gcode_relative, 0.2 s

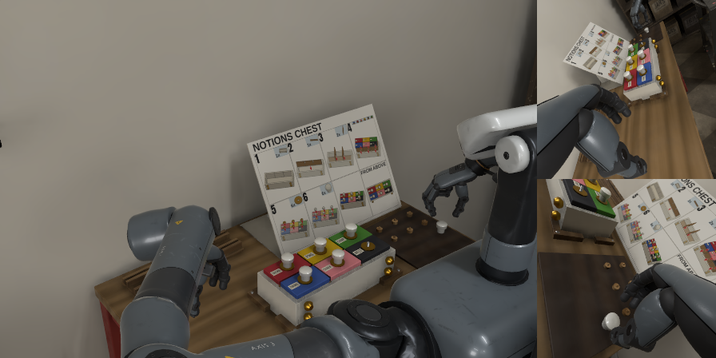R 538 -476 74, 0 0 -100, 71 71 0, 40, tips 17 19 124, 26 75 125, 6 75 124, -13 40 67. L 438 260 210, 1 0 -100, -52 85 0, 66, tips 17 -6 124, 27 -88 125, 6 -88 125, -13 -40 67. Base. Camera -333 623 936, 73 -47 -50, -54 -84 0

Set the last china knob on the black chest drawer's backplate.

T1 G91 G1 X0.0 Y-0.1 Z-5.6 A0.0 B0.0 C0.0 S39.9
T2 G91 G1 X0.0 Y0.0 Z0.0 A0.0 B0.0 C0.0 S65.8
